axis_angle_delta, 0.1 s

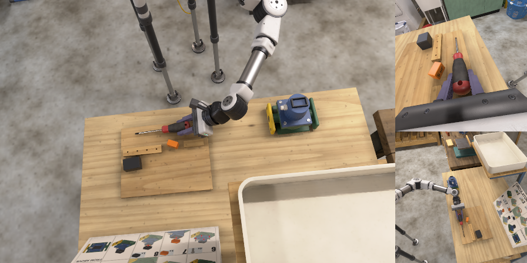R 683 -233 27, -30 -76 -57, -93 36 0, 32. Base. Camera 1072 -254 995, -34 6 -94, 43 90 -9

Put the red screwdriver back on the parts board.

position: 0.0 0.0 0.0; rotation: 0.78 -0.63 -0.01 0.4; gripper: 2.7
base: 0.0 0.0 0.0
